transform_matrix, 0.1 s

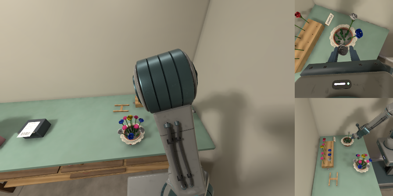R 474 -83 171, 36 -48 -80, -85 -52 -8, 35. Base. Camera 6 142 736, 74 -7 -67, -10 -100 0
matrix: 0.377 -0.853 0.360 0.474 -0.712 -0.516 -0.477 -0.083 0.593 -0.076 -0.802 0.171; gripper: 0.035
base: 0.000 0.000 0.000

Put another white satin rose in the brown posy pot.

matrix: 0.373 -0.853 0.365 0.480 -0.706 -0.516 -0.486 -0.090 0.603 -0.077 -0.794 0.155; gripper: 0.030
